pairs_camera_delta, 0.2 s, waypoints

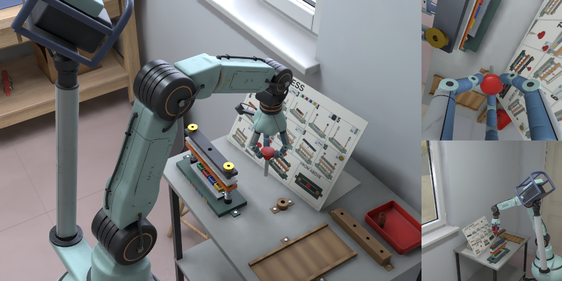R 160 29 1506, 1 76 65, 85 -35 39, 34, tips 0 -25 146, 21 12 147, -23 13 146. Base. Camera 1990, 0 -76 -65

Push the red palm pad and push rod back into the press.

position x=-41 y=-35 z=+1 rotation rx=+0.1 ry=-0.2 rz=+0.2 grip=-15 thumb thumb_x=+0 thumb_y=+15 thumb_z=-6 index index_x=-21 index_y=-12 index_z=-11 middle middle_x=+18 middle_y=-10 middle_z=-9
